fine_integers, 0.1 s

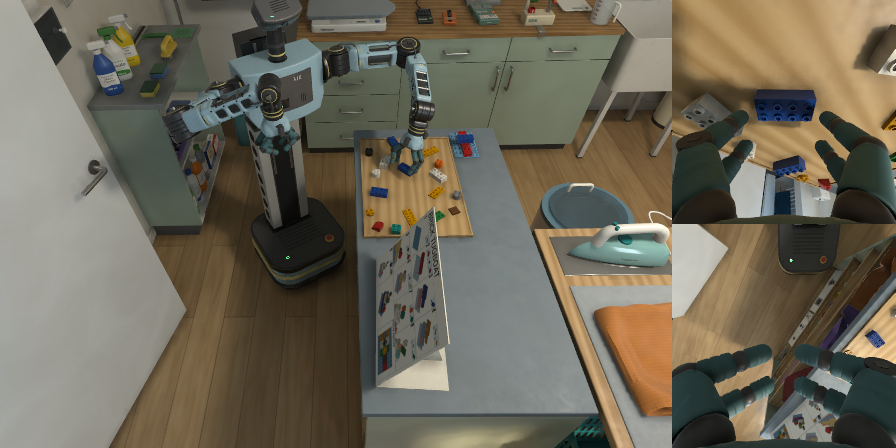R 414 -179 1146, 0 0 -100, 0 100 0, 19, tips 19 -18 109, 19 17 109, -19 17 109, -19 -17 109. L 466 292 909, 8 -33 -94, 97 24 0, 73, tips 18 45 131, 19 -45 131, -19 -44 131, -19 44 131. Base. Camera 1472 -560 2037, -58 32 -75, 50 86 -3
41444,-17851,114551,-7,-31392,-13,1873,1858,-1796,10871,1857,1698,10886,-1857,1730,10920,-1857,-1745,10923,46562,29248,90854,17623,22451,-3156,7339,1810,4478,13150,1857,-4481,13113,-1857,-4382,13115,-1857,4421,13123,0,0,0

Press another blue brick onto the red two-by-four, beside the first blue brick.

41458,-17871,114535,-6,-31387,-31,1905,1858,-1808,10878,1857,1718,10898,-1857,1738,10912,-1857,-1753,10915,46597,29240,89474,17621,22473,-3121,7303,1811,4458,13151,1857,-4513,13119,-1857,-4345,13094,-1857,4341,13139,1,6,4
